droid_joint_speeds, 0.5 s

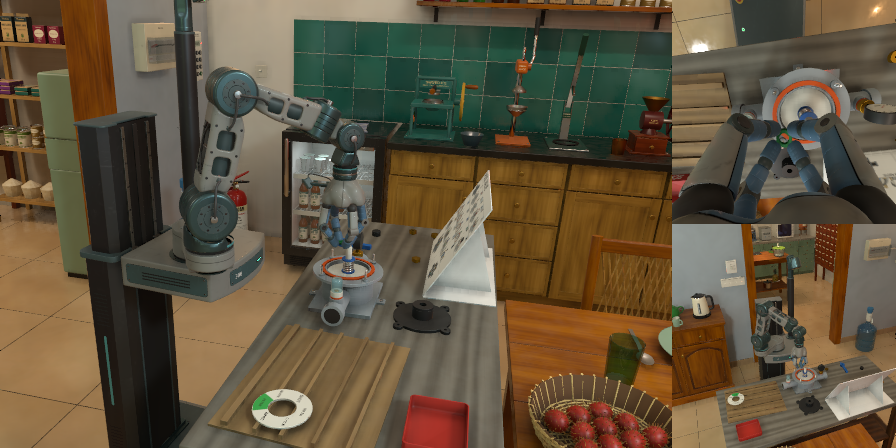R joints 51 -93 5 113 1 61 -2, 409 90 183, 0 -1 -100, 73 69 0, 20, tips 0 -19 157, 19 0 156, 0 20 156, -19 0 156. Torso joints 581. Base. Camera 816 -1187 705, -30 89 -34, 94 33 3

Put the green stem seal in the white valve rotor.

[-0.18, 0.02, 0.13, -0.11, 0.00, -0.02, 0.15, 0.97, 0.000, 0.000, 0.000, 0.000, 0.000, 0.000, 0.000, 0.000, 0.000, 0.000, 0.000, 0.000, 0.000, 0.000, 0.000, 0.000]
